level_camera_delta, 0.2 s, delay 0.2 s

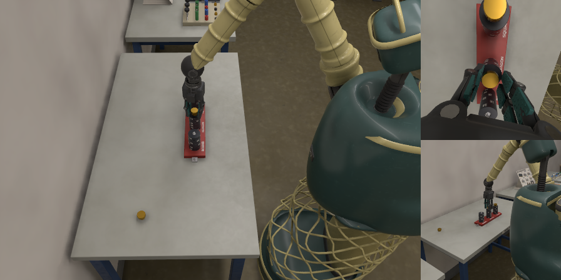R -60 1027 1008, 0 100 0, 98 0 -22, 38. Base. Camera 1153, 0 77 64, 100 -1 0

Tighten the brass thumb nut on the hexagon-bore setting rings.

R500499501499399500500 B500500500
